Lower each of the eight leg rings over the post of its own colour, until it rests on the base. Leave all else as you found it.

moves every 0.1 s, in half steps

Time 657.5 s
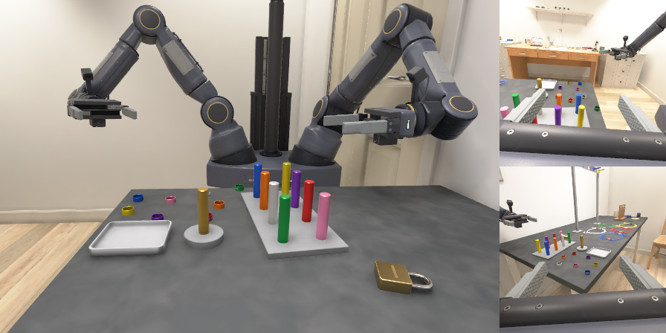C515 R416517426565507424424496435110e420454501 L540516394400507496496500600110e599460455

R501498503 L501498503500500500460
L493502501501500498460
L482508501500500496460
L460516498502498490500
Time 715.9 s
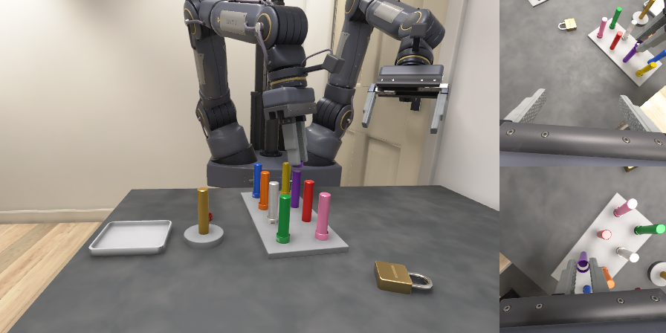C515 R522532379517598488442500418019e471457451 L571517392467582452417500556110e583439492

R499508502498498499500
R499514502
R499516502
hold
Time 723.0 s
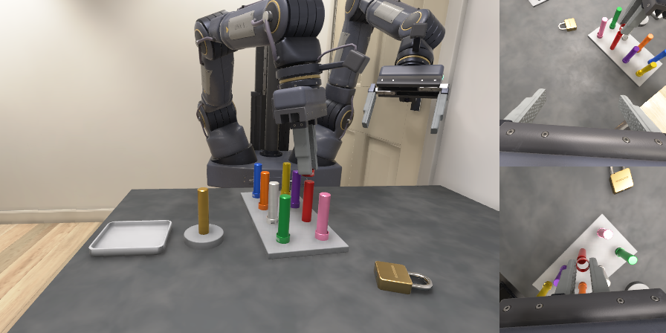C515 R524532365515599492451501413019e480470439 L571517392467582452417500556110e583439492

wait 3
R499498502
hold
R500498504
hold
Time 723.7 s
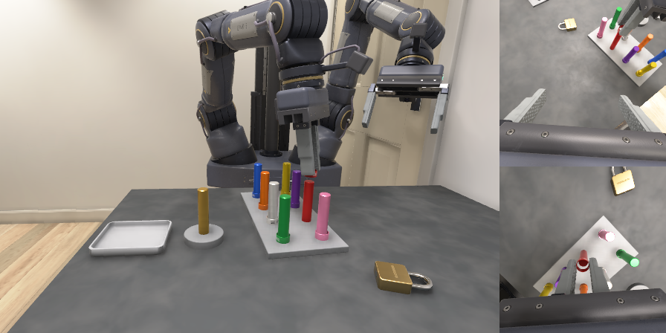C515 R525532365515599492451500413019e480470439 L571517392467582452417500556110e583439492

hold
hold
R497498501
hold
R497498501
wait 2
R498498504499498502500
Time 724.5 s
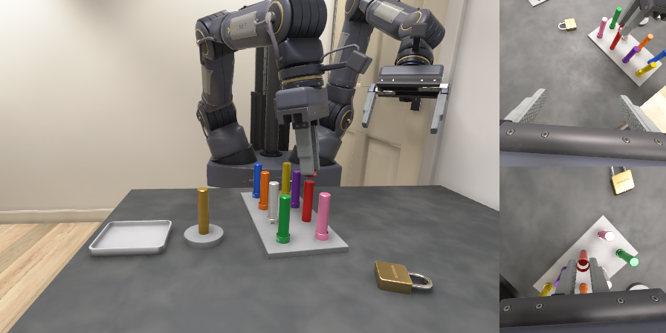C515 R525532365515599492451500413019e480470439 L571517392467582452417500556110e583439492

hold
hold
hold
R499498502499502497500
R502498501
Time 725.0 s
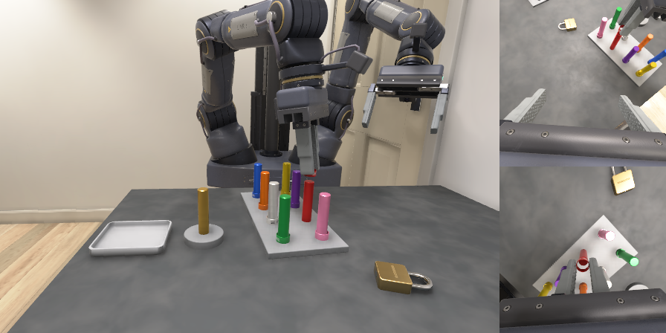C515 R525532365515599491452500412019e480470440 L571517392467582452417500556110e583439492

hold
hold
hold
R497504501
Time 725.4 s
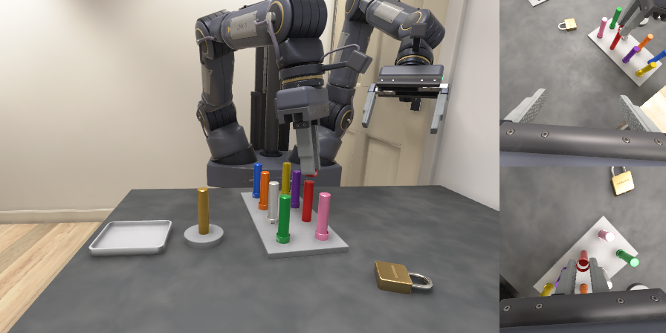C515 R525532365515598491451500413019e480470440 L571517392467582452417500556110e583439492

R496508500
R497514501
R498516504
R498512504
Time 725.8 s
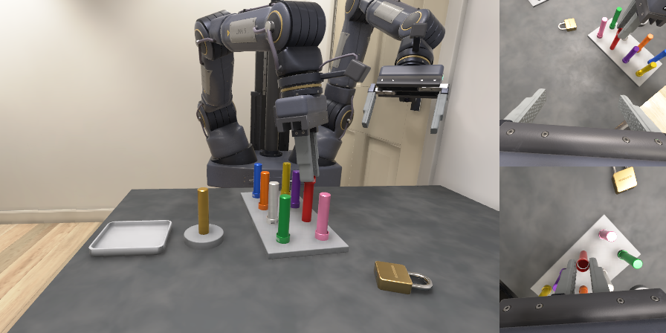C515 R525536365515598491451500413019e480470439 L571517392467582452417500556110e583439492

hold
hold
hold
R499510502
R501522503
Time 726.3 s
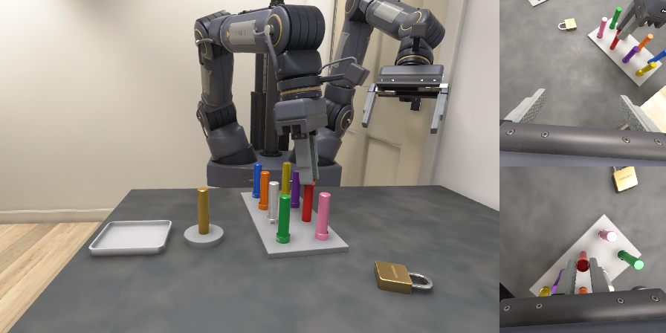C515 R525537365515598491451500413019e479470439 L571517392467582452417500556110e583439492

R499536502
R500544500
R499552502e493518486
R499550502
